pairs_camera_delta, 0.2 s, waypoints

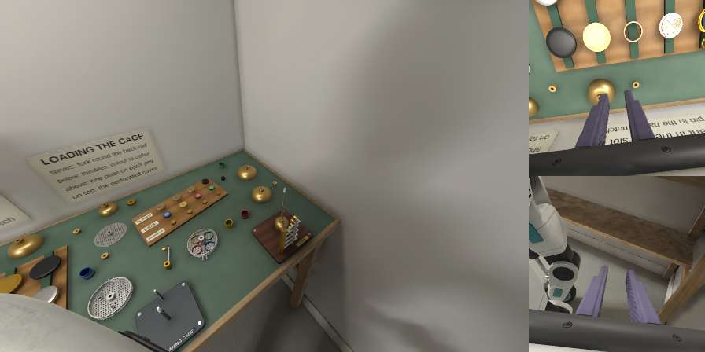R 213 497 435, -78 7 63, 49 -56 67, 30. L -692 149 423, -6 70 71, -78 41 -47, 26. Base. Camera 1362, 0 -77 -64

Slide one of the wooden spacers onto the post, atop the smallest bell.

R: position x=+0 y=+0 z=+0 | L: position x=-41 y=+28 z=+16 rotation rx=+1.2 ry=-1.2 rz=+1.5 | base forward=+0 left=+0 turn_left=+0.0
